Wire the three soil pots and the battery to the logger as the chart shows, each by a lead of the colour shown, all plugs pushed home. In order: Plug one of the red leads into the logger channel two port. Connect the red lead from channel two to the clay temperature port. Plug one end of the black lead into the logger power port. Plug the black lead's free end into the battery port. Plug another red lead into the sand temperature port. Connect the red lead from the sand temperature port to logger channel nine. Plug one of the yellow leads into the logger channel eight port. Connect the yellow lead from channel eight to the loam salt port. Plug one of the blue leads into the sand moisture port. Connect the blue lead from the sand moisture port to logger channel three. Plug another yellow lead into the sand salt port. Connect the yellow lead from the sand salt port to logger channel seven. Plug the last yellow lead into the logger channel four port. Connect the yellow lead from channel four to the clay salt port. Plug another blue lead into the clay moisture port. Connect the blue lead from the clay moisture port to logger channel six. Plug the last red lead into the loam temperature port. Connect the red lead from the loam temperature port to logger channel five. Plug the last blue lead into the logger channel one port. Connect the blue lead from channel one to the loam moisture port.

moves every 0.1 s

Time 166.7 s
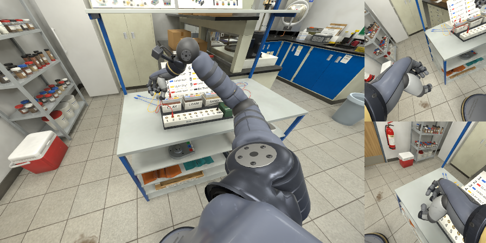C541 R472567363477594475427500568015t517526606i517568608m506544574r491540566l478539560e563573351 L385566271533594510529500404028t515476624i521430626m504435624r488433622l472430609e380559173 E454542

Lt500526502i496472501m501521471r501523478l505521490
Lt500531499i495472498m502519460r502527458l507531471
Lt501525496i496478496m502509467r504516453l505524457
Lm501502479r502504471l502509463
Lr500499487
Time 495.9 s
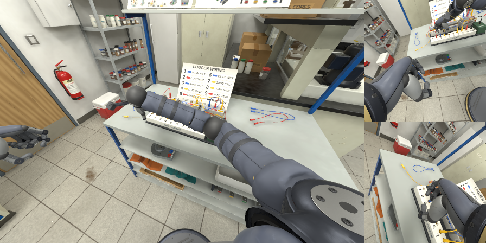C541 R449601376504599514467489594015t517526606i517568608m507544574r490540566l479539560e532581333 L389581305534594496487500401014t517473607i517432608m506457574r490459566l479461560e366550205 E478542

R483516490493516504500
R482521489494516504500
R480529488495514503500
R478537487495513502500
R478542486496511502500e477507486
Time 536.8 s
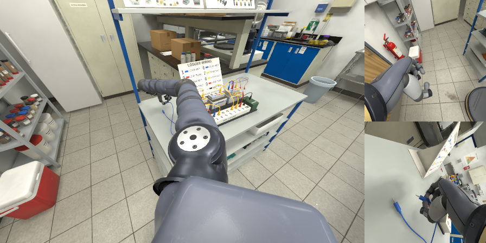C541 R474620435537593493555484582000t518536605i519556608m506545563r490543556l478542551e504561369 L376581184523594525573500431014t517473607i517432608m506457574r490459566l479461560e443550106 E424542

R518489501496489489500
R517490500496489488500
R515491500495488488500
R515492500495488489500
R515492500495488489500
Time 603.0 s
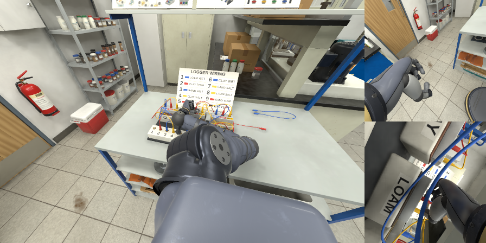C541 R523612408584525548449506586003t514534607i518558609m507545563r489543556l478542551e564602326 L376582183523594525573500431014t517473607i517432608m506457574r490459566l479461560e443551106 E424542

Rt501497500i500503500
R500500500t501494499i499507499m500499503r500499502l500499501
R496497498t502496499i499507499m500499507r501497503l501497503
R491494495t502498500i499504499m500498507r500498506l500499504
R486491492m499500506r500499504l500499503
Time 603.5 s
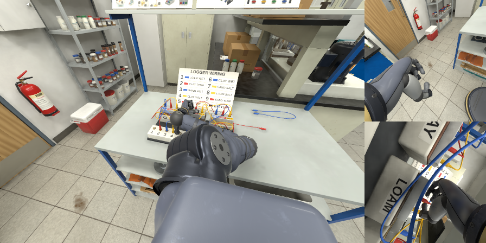C541 R520610406584524548449506586011t517529606i517565608m507543570r490540561l478540554e563602327 L376582183523594525573501431014t517473607i517432608m506457574r490459566l479461560e443551106 E424542

R483488490i500499500m499500505r500500503l501500506
R482481489r500500502
R482472490m500500502r500500502
R486461492r500500502e488493521
R490454495r500500502e488489523
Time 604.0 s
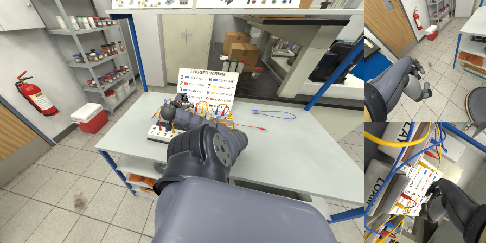C541 R512597401584524549449506586010t517529607i517565608m506543574r490540564l479539559e557601335 L376582183523594525573500431014t517473607i517432608m506457574r490459566l479461560e443551106 E424542

R494457497r500500502e488489521
R496467498m500500501
R498482499
hold
hold
R501500500
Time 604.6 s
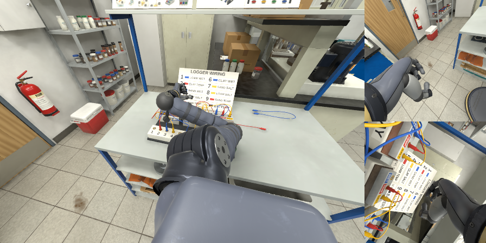C541 R510583400584525548449506586010t517529607i517565608m506543574r490540566l479540559e553598342 L376582183523594525573500431014t517473607i517432608m506457574r490459566l479461560e443551106 E424542

hold
R500500500e506488504
Re511477508
Re510474509
Re510474508
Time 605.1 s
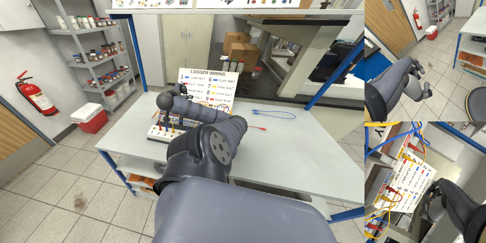C541 R510583400584524548449506586010t517529607i517565608m506543574r490540566l479540559e556590345 L376582183523594525573500431014t517473607i517432608m506457574r490459566l479461560e443551106 E424542

Re509474507
Re507475507
Re505481505
hold
hold
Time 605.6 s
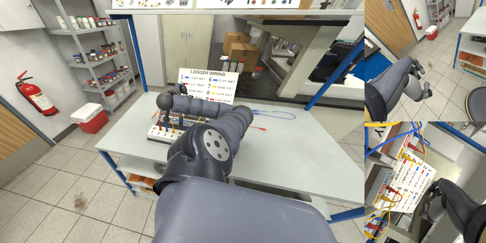C541 R510583400584524548449506586010t517529607i517565608m506543574r490540566l479540559e559579348 L376582183523594525573500431014t517473607i517432608m506457574r490459566l479461560e443551106 E424542

hold
B498500501
B492500504
B484500508
B475500512
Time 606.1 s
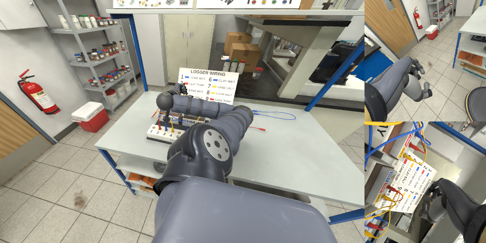C541 R510583400584524548449507586010t517529607i517565608m506543574r490540566l479540559e560579347 L376582183524594525573500431014t517473607i517432608m506457574r490459566l479461560e442551106 E424542

B466499517
B457499521
B451499523
L502499499 B445499525
R501500500 B440498529
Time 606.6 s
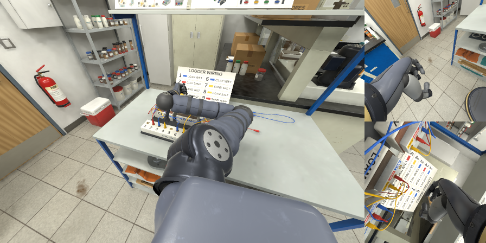C541 R510583400584524548449506586010t517529607i517565608m506543574r490540566l479540559e560579348 L376582183524594525573500431014t517473607i517432608m506457574r490459566l479461560e443551106 E424542

B436498531
B434498531
B433498531
B432498532
B434498531
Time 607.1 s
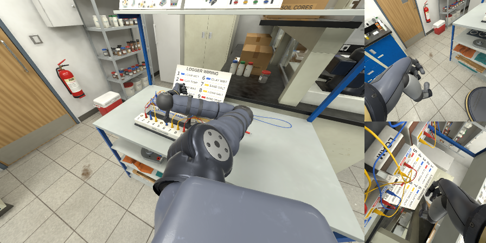C541 R510583400584524548449506586010t517529607i517565608m506543574r490540566l479540559e559579348 L376582183523594525573501431014t517473607i517432608m506457574r490459566l479461560e443551106 E424542

B437498530
B440498528
B445498526
B451499523
B458499518
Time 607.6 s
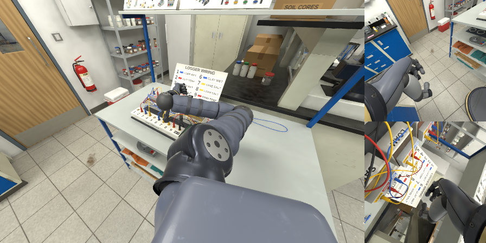C541 R510583400584525548449506586010t517529607i517565608m506543574r490540566l479540559e559579348 L375582183523594525573501431014t517473607i517432608m506457574r490459566l479461560e442551106 E424542

L498501502 B466499515
B475499512
B484500507
B493500502
B499500496
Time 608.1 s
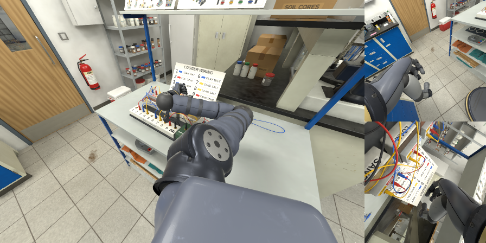C541 R510583400584525548449506586010t517529607i517565608m506543574r490540566l479540559e559579348 L375582183523594525573501431014t517473607i517432608m506457574r490459566l479461560e442551106 E424542

B501500486
B500500472
R503500500 L501499501 B500500459
B500500447
L500499502 B500500439
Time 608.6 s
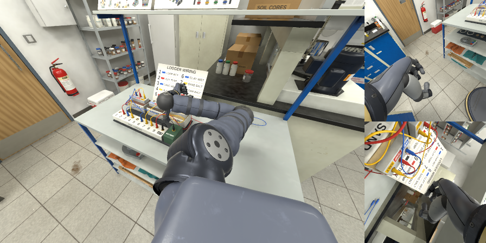C541 R510583400584525548449506586010t517529607i517565608m506543574r490540566l479540559e556579349 L375582184523594525573501431014t517473607i517432608m506457574r490459566l479461560e445551104 E424542

R500500501 B500500432
B500500428
R501500500 B500500427
B500500428
B500500432
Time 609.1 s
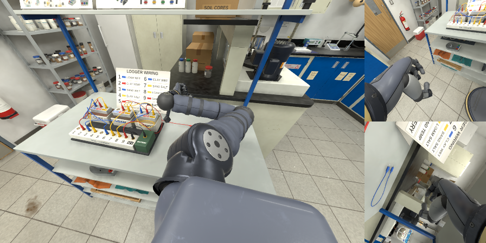C541 R511583400584525548449506586010t517529607i517565608m506543574r490540566l479540559e557579348 L375582184523594525573500431014t517473607i517432608m506457574r490459566l479461560e446551104 E424542

B500500438
B500500446
B500500456
R499500500 L501500499 B500500468
B500500482
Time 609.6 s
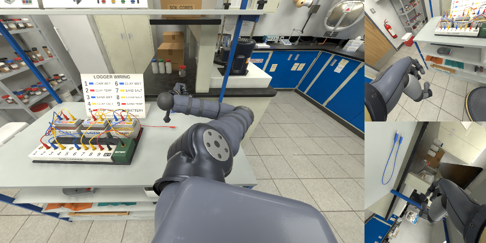C541 R510583400584525548449506586010t517529607i517565608m506543574r490540566l479540559e559579347 L376582184523594525573500431014t517473607i517432608m506457574r490459566l479461560e443551105 E424542

R499499499
R498499499 L500500498
hold
hold
hold
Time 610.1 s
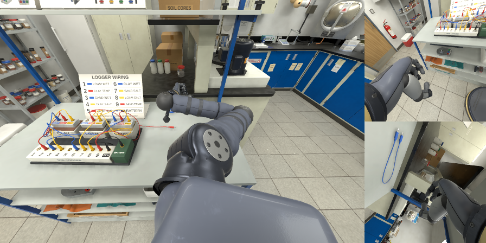C541 R510583400584524548449506586010t517529607i517565608m506543574r490540566l479540559e559579348 L376582183523594525573500431014t517473607i517432608m506457574r490459566l479461560e443551106 E424542

E504500
E524500
E554500
E583500
E598500
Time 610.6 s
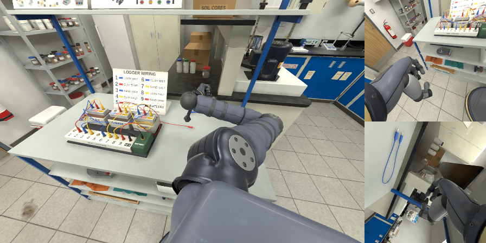C541 R551583393593524526471506596010t517529607i517565608m506543574r490540566l479540559e586579330 L368582216529594519554500416014t517473607i517432608m506457574r490459566l479461560e414551124 E438542

E592500
E566500
hold
hold
hold
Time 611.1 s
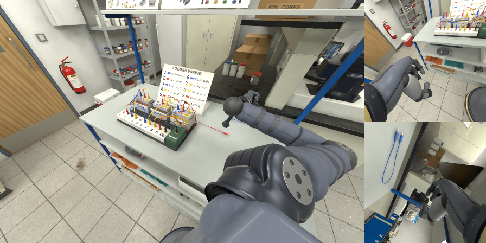C541 R595583373597524499499506600010t517529607i517565608m506543574r490540566l479540559e611579302 L369582254533594510528500404014t517473607i517432608m506457574r490459566l479461560e388551153 E454542

hold
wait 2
Rt500499500i500501500
R497501501497496501500t500497500i500503500e498508497
R495502501494492503500e496516493
R493503501492490505500e495520491
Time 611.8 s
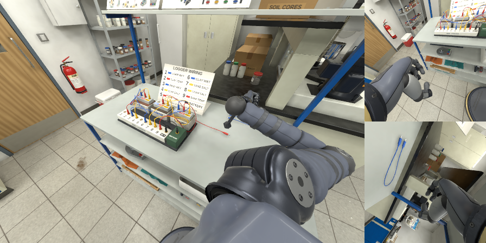C541 R593584373596527505492513599014t517527607i518568608m506543574r490540566l479540559e610583301 L369582254533594510528500404014t517473607i517432608m506457574r490459566l479461560e387551153 E454542

R492504502491488505500t500499500e494520491
R491504503490486505500
R492504503490486506500
R492504502490486506500
R492504502490486506500
